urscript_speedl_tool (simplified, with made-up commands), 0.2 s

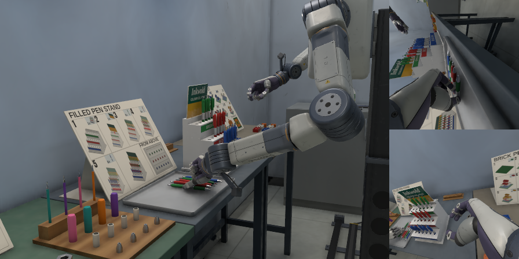R 266 149 1664, -39 57 -73, -85 8 51, 30, tips 15 24 124, 24 69 126, 7 69 125, -10 40 66, -22 39 60. L -24 382 1172, -74 58 33, -40 0 -92, 0, tips 15 -35 125, 16 -56 126, 7 -44 69, -10 -41 61, -22 -40 55. Base. Camera 1221, 0 17 99, 100 1 0

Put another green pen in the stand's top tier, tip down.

right: speedl(in_tool([0.000, 0.000, 0.000, 0.00, 0.00, 0.00]), a=5)
right: rq_move(173)
right: set_thumb([0.000, 0.000, 0.000])
right: set_index([0.000, 0.000, 0.000])
right: set_middle([0.000, 0.000, 0.000])
right: set_ring([0.000, 0.000, 0.000])
right: set_little([0.000, 0.000, 0.000])
left: speedl(in_tool([0.037, 0.051, -0.108, -0.29, 0.16, -0.24]), a=5)
left: rq_move(255)
left: set_thumb([0.000, 0.000, 0.000])
left: set_index([0.000, 0.000, 0.000])
left: set_middle([0.000, 0.000, 0.000])
left: set_ring([0.000, 0.000, 0.000])
left: set_little([0.000, 0.000, 0.000])
set_base([0.000, 0.000, 0.00])
